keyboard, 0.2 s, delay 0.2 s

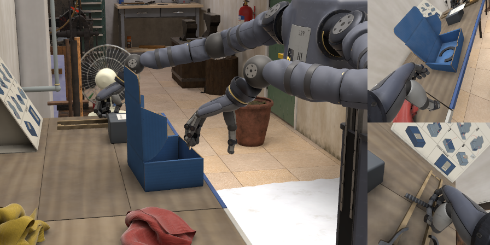R -279 530 2167, 0 100 0, -98 0 -18, 0, tips 17 37 105, 19 56 108, 7 44 64, -10 41 58, -21 41 52. L 68 405 1401, -8 100 4, 87 9 -49, 79, tips 15 0 124, 21 -94 125, 4 -94 126, -13 -95 122, -27 -94 107. Base. Camera 1372, 0 24 97, 100 0 0

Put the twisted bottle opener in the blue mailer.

R> d12 r32 s18 q2 ring -1 2 0
